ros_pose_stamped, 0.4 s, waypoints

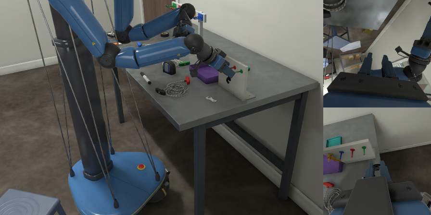R 586 165 170, 39 62 -69, 84 -54 -1, 19. L 368 147 219, 26 -76 -59, 85 -11 51, 30. Base. Camera 1035 -967 724, -49 71 -51, 84 54 -6
right_pose: {position: {x: 0.5856, y: 0.1646, z: 0.1696}, orientation: {x: -0.806, y: -0.441, z: -0.346, w: 0.192}}
right_gripper: {position: 0.0195}
left_pose: {position: {x: 0.3675, y: 0.1474, z: 0.2192}, orientation: {x: 0.734, y: 0.508, z: -0.125, w: 0.434}}
left_gripper: {position: 0.0297}
base: {forward: 0.0000, left: 0.0000, turn_left: 0.000}

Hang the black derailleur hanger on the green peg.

right_pose: {position: {x: 0.5715, y: 0.1995, z: 0.1514}, orientation: {x: -0.801, y: -0.445, z: -0.350, w: 0.193}}
right_gripper: {position: 0.0001}
left_pose: {position: {x: 0.3679, y: 0.1473, z: 0.2190}, orientation: {x: 0.734, y: 0.508, z: -0.125, w: 0.433}}
